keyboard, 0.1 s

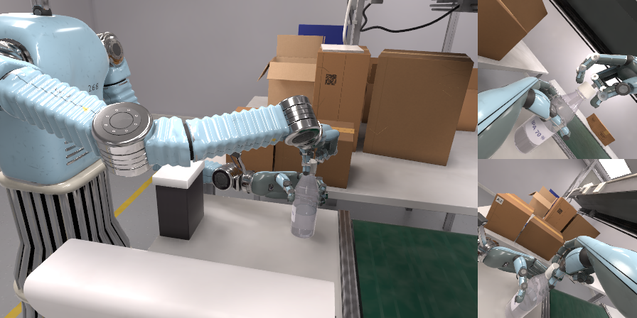R 175 345 776, 6 99 13, 46 -15 88, 40, tips 16 61 127, 25 118 128, 7 117 127, -9 63 72, -21 61 62. L 177 433 778, 27 0 -96, -96 0 -27, 63, tips 17 -43 128, 25 -122 128, 6 -122 128, -11 -123 123, -28 -120 106. Camera 542, 1 40 92, 100 -2 0

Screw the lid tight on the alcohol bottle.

L> x15
